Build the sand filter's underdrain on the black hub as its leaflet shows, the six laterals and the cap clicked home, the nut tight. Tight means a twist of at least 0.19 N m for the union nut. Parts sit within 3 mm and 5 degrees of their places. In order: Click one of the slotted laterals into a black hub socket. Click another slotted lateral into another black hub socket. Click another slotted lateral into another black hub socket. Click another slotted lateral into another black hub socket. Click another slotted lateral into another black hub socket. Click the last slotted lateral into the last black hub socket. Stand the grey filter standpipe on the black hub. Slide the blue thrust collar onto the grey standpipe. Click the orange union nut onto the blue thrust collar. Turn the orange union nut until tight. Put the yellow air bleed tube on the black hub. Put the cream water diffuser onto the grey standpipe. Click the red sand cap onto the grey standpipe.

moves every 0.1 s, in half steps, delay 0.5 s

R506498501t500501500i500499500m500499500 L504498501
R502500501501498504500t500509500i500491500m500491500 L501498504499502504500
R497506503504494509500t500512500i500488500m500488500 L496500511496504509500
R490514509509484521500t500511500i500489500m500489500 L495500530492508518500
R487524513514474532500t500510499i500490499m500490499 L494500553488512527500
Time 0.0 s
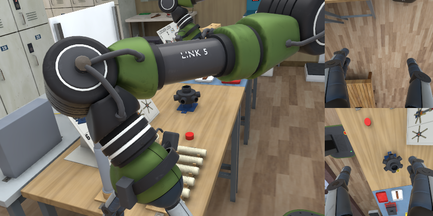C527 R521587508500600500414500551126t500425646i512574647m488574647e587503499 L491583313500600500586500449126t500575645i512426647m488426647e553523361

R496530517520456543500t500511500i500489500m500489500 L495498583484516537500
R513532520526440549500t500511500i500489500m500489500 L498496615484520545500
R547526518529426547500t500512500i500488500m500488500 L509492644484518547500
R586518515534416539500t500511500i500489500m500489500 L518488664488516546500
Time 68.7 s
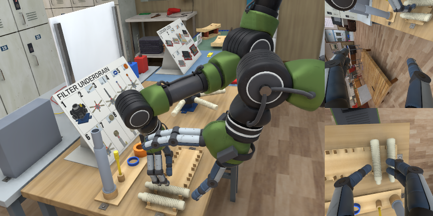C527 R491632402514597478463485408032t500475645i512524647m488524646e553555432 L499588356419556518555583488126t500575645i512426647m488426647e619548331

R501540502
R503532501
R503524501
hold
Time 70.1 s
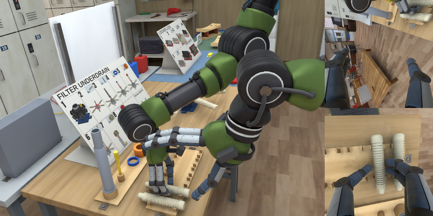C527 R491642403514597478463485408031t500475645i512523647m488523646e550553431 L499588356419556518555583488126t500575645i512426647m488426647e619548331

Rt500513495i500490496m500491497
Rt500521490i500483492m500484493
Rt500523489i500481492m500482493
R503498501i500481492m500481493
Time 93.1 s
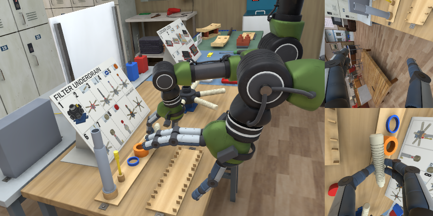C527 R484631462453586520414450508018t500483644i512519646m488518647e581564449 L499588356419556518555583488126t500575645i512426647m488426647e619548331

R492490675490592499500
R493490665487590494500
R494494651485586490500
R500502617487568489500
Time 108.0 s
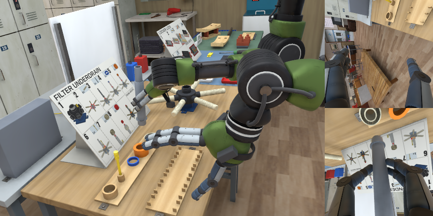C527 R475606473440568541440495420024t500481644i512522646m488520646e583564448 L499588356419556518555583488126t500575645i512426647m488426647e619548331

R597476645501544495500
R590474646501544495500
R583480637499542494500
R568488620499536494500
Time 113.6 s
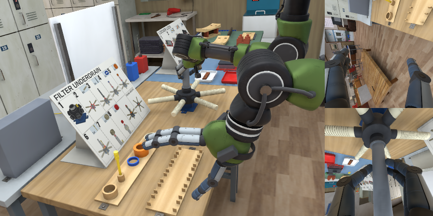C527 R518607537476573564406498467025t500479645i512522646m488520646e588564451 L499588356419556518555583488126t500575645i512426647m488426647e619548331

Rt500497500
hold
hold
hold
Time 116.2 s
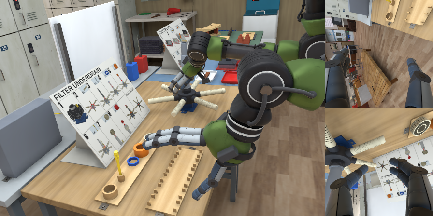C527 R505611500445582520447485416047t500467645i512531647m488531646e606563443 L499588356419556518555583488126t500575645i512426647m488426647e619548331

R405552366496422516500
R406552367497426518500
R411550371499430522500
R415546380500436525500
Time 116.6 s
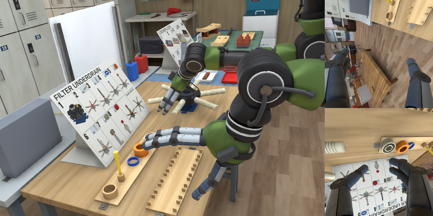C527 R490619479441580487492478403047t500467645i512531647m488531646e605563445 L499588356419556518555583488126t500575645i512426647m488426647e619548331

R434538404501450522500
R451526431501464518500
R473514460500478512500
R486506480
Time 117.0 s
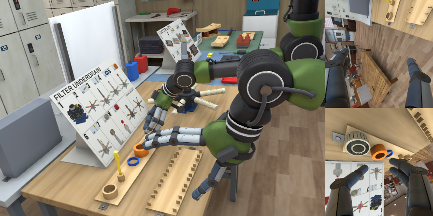C527 R475627457447575461534477409047t500467645i512531647m488531646e596564448 L499588356419556518555583488126t500575645i512426647m488426647e619548331

hold
hold
hold
hold
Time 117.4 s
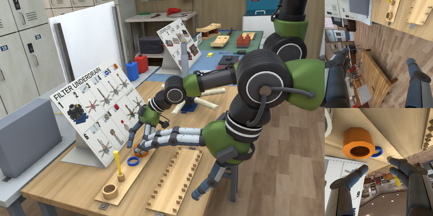C527 R465633442451570448560483422047t500467645i512531647m488531646e585564450 L499588356419556518555583488126t500575645i512426647m488426647e619548331

hold
R497504499
R497510499
R496520500
R497530499
R498534501
R500534500
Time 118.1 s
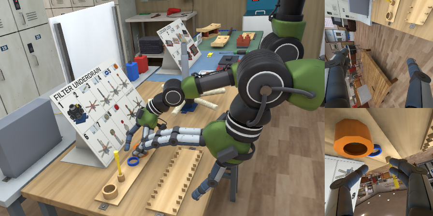C527 R464634440452569446563484424047t500467645i512531647m488531646e583564450 L499588356419556518555583488126t500575645i512426647m488426647e619548331

R500528500
R502520499
R502512499
hold
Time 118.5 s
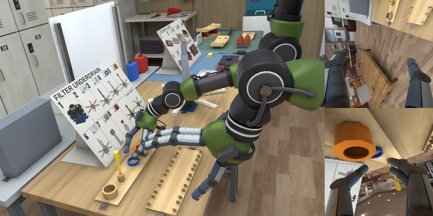C527 R463637440451569446563484424047t500467645i512531647m488531646e581564450 L499588356419556518555583488126t500575645i512426647m488426647e619548331

Rt500500501
hold
hold
Rt500505500i500495500m500495500
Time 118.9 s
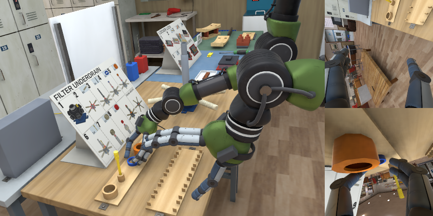C527 R462642440451569446563484424047t500467645i512531647m488531646e578564450 L499588356419556518555583488126t500575645i512426647m488426647e619548331

hold
Rt500505500i500495500
Ri500498500
R503500501500500500500t500509498i500494499m500494499
Rt500512497i500491498m500491498
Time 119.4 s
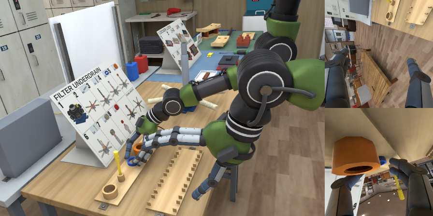C527 R463642440451569446562484424047t500468646i512531647m488531646e578563450 L499588356419556518555583488126t500575645i512426647m488426647e619548331

R502496499t500508498i500493499m500494499
R502490499t500502500i500495499m500499500
R503476501t500500501i500496499m500503501
R502460503
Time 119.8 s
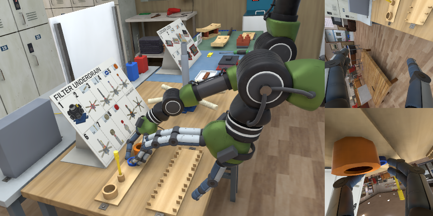C527 R462642440451569446563484424037t500472646i512527647m488527646e578563450 L499588356419556518555583488126t500575645i512426647m488426647e619548331

R509436516499504503500t500501499
R519412533500508504500t500503499
R533390555499512507500t500502499
R547372574500516509500
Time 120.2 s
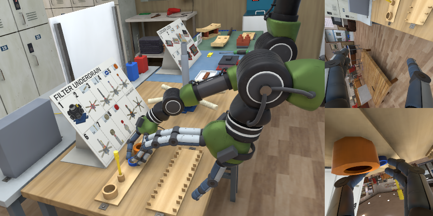C527 R463642440451569446562484424031t500475645i512527647m488521645e579564450 L499588356419556518555583488126t500575645i512426647m488426647e619548331

R556362590500520512500t500501500i500497500
R561360599500522512500m500501501
R562362605501524511500
R564366608501526511500
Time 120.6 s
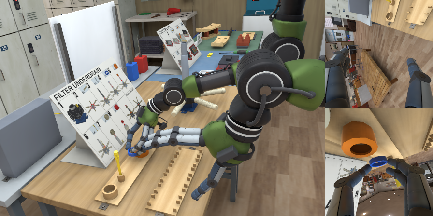C527 R464631443449568447561485422033t500474645i512527647m488523646e584564450 L499588356419556518555583488126t500575645i512426647m488426647e619548331

R566370612503528510500
R569376617502530508500
R572382622504530507500t500501500
R575390628503532505500
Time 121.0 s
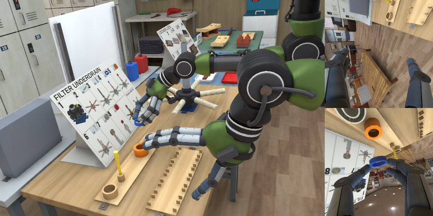C527 R473610457440565453553488416034t500474645i512527647m488524646e597564448 L499588356419556518555583488126t500575645i512426647m488426647e619548331

R575400632502532503500
R578410637503534501500
R580420643501534497500
R583430646500534496500
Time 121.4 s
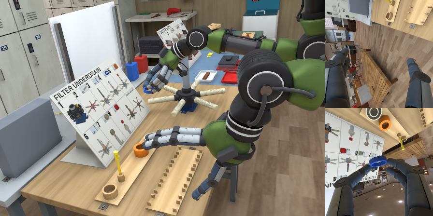C527 R483589476430562464540492409034t500474646i512527647m488524647e605563443 L499588356419556518555583488126t500575645i512426647m488426647e619548331

R585442652498532492500m500501500
R586456656493528488500
R583470649489524485500
R573488631487518485500
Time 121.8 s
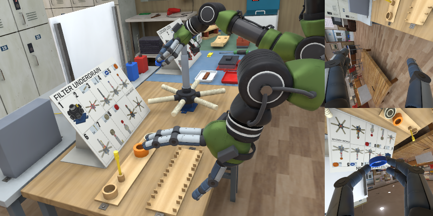C527 R495573497424561478523494403035t500473646i512526647m488524647e604563439 L499588356419556518554583488126t500575645i512426647m488426647e619548331

R555502600489512488500
R537510564492506491500
R521510532
hold
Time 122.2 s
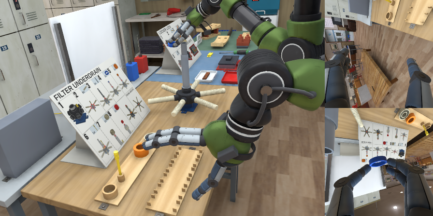C527 R508564521424564489506491401035t500473646i512526647m488525647e595564443 L499588356419556518555583488126t500575645i512426647m488426647e619548331

R504502502
hold
hold
hold
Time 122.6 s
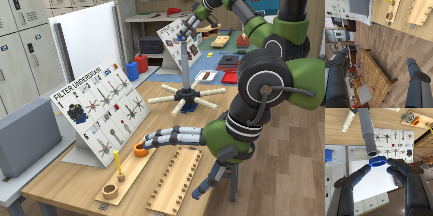C527 R516565537427568490499484401035t500473646i512526647m488525647e588564455 L499588356419556518555583488126t500575645i512426647m488426647e619548331

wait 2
R500502500
R501508502
R501520502
R501532502499500498500
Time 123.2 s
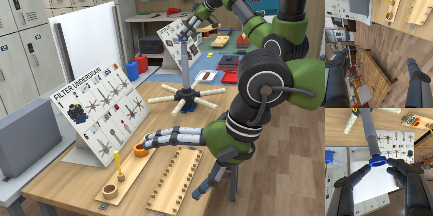C527 R517565538428569490499484401035t500473646i512526647m488525647e588564456 L499588356419556518555583488126t500575645i512426647m488426647e619548331

R501542502
R502548499
R502552499
R502550499
R502544499
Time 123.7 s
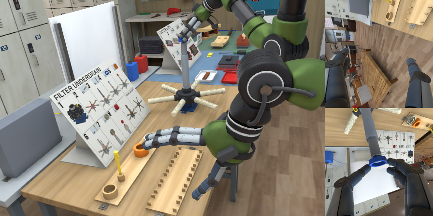C527 R517567538428569490499484401035t500473646i512526647m488525647e588564456 L499588356419556518555583488126t500575645i512426647m488426647e619548331

R501538497
R501532497
R501528497
R502536499
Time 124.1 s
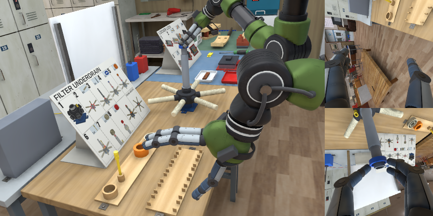C527 R517574538429569489499483401035t500473646i512526647m488525647e589564454 L499588356419556518555583488126t500575645i512426647m488426647e619548331

R502544499
R502560499
R500568500
R501576497
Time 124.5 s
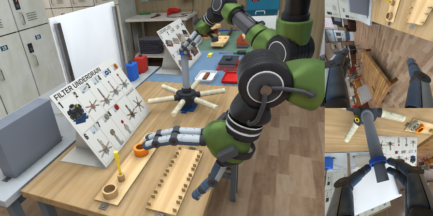C527 R517581538429569489499484401035t500473646i512526647m488525647e590564451 L499588356419556518555583488126t500575645i512426647m488426647e619548331

R501578497
R501578497
R502578499
R502578499
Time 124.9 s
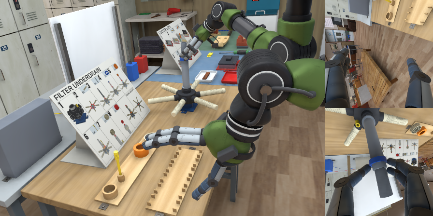C527 R517587538429569489499484401035t500473646i512526647m488525647e591564450 L499588356419556518555583488126t500575645i512426647m488426647e619548331

R502576499
R502564499
R502550499
R502536499
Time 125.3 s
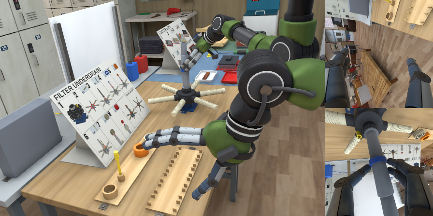C527 R517600538429569489499483401035t500473646i512526647m488525647e591564448 L499588356419556518555583488126t500575645i512426647m488426647e619548331

R500522500
R499512498
hold
hold
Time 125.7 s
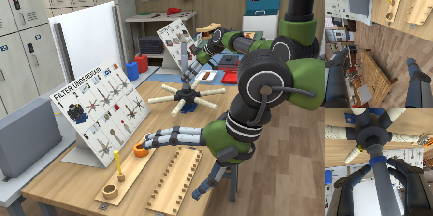C527 R517612538428569489499483401035t500473646i512526647m488525647e591564448 L499588356419556518555583488126t500575645i512426647m488426647e619548331

hold
hold
hold
hold
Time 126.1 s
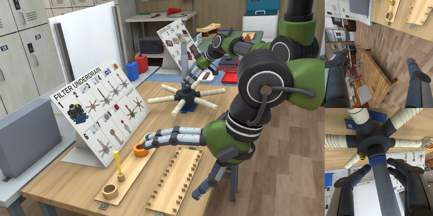C527 R517617538428569489499484401035t500473646i512526647m488525647e591564449 L499588356419556518555583488126t500575645i512426647m488426647e619548331

Rt500501500i500499500
Rt500501500i500499500
Rt500498500i500502500m500502500
Rt500497500i500503500m500503500
Rt500495500i500505500m500505500
Rt500495500m500506500
hold
Rm500502500
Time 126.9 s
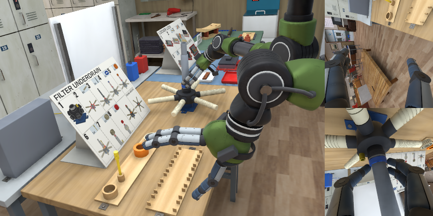C527 R517617538429569489499484401035t500473646i512527647m488525647e591564449 L499588356419556518555583488126t500575645i512426647m488426647e619548331

hold
hold
hold
hold
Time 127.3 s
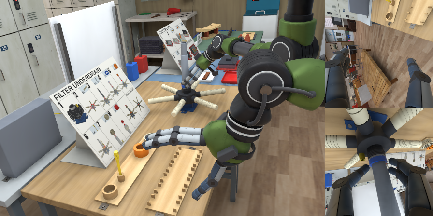C527 R517617538429569489499484401044t500469646i512531647m488529647e591564449 L499588356419556518555583488126t500575645i512426647m488426647e619548331

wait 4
R510494501t500494500i500506500m500507500
R520490502
R540480505
R555472503i500503499
R561472486496496498500
R555480459494492494500
R530494419491482489500
R500510383491474484500
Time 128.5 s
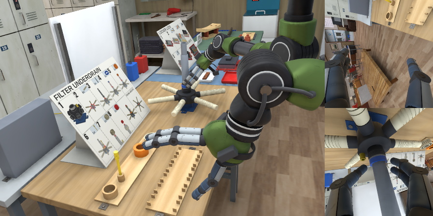C527 R518617538429569489499484401055t500463646i512535647m488536647e591564448 L499588356419556518555583488126t500575645i512426647m488426647e619548331

R464520360492462482500
R435528350495454482500
R411530355498448485500
R396530362502444487500
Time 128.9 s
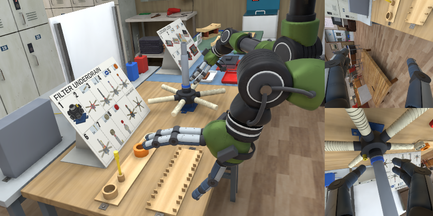C527 R527613537429570487500482402060t500461646i512538646m488538647e592564445 L499588356419556518555583488126t500575645i512426647m488426647e619548331

R383532367504444491500
R377532370508444493500
R373532370510444497500
R374530367513446499500
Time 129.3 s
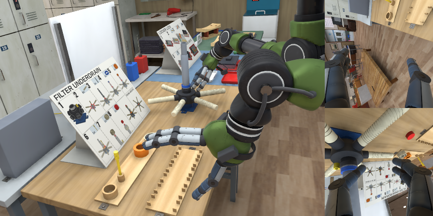C527 R524615517440575473515478404060t500461646i512538646m488538647e597563437 L499588356419556518555583488126t500575645i512426647m488426647e619548331

R373530365515448503500
R378530363517452506500
R385530363520456514500
R395528369520460519500
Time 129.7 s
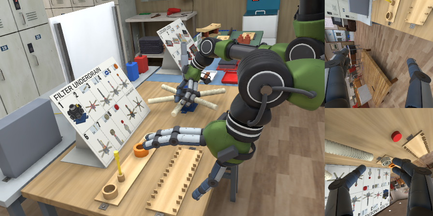C527 R506621495456579459542478412060t500461646i512538646m488538647e599564441 L499588356419556518555583488126t500575645i512426647m488426647e619548331

R417522391516468521500
R440516419513478518500
R466508453508488514500
R482504476
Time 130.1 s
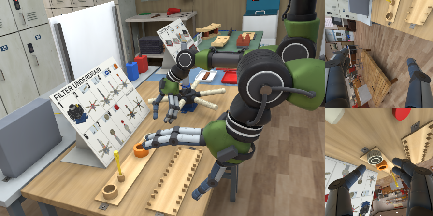C527 R487626474469583454566484426060t500461646i512538646m488538647e592564449 L499588356419556518555583488126t500575645i512426647m488426647e619548330

hold
hold
hold
R502498499
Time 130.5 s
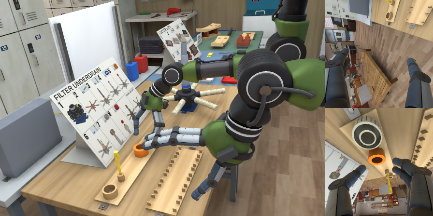C527 R472630456470585457580497440060t500461646i512538646m488538647e586564450 L499588356419556518555583488126t500575645i512426647m488426647e619548330

hold
hold
hold
R500506500
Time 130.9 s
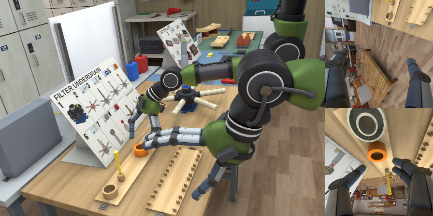C527 R470631453468585458581501441060t500461646i512538646m488538647e585564450 L499588356419556518555583488126t500575645i512426647m488426647e619548331

R499514503
R497524502
R498534504
R498538501
R501538502
R500530500
R502524499
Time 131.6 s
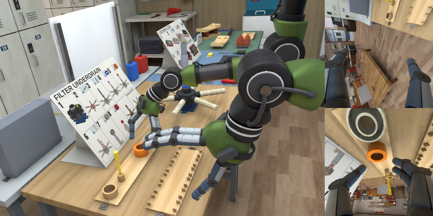C527 R470632453468585458581501441060t500461646i512538646m488538647e584564450 L499588356419556518555583488126t500575645i512426647m488426647e619548331

hold
hold
hold
hold
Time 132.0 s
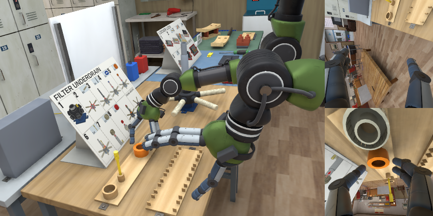C527 R469637453468585458581501441060t500461646i512538646m488538647e582564451 L499588356419556518555583488126t500575645i512426647m488426647e619548331

Rt500504500i500496501m500496500
Rt500505500i500495501m500495500
Ri500495500
Rt500505500i500495500m500494500
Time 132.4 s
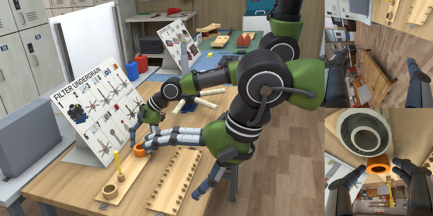C527 R469641453468585458581501441060t500461646i512538646m488538647e581564451 L499588356419556518555583488126t500575645i512426647m488426647e619548331

Rt500506500i500494500m500494500
Rt500501500i500499500m500494500
Rt500506499i500496499m500496499
Rt500516495i500489497m500489497
Rt500525492i500482495m500483495
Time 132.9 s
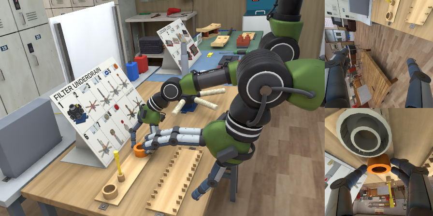C527 R469641453468585458581501441051t500466646i512534647m488534647e581564451 L499588356419556518555583488126t500575645i512426647m488426647e619548331

Rt500526491i500480495m500481495
Ri500479494m500479494
R501494502
R501486502
R501472502
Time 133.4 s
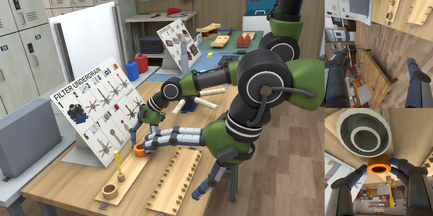C527 R469641453468585458581501441047t500468646i512532647m488531647e581564451 L499588356419556518555583488126t500575645i512426647m488426647e619548331

R505456504
R511434515500504504500
R520412530501508506500
R530388549500512509500
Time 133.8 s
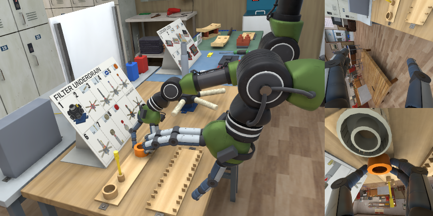C527 R469640453468585458581501441045t500470645i512532646m488531647e581564451 L499588356419556518555583488126t500575645i512426647m488426647e619548331

R542372566501516511500
R549364578501520511500
R555362584504524511500
R556364590504526511500
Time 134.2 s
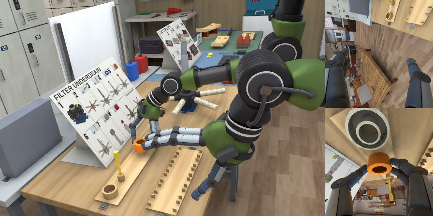C527 R470635454467585458581502441045t500470645i512532646m488531647e584564451 L499588356419556518555583488126t500575645i512426647m488426647e619548331

R558368594504528511500
R561372599503530510500
R563378602504532507500
R566382607504534507500
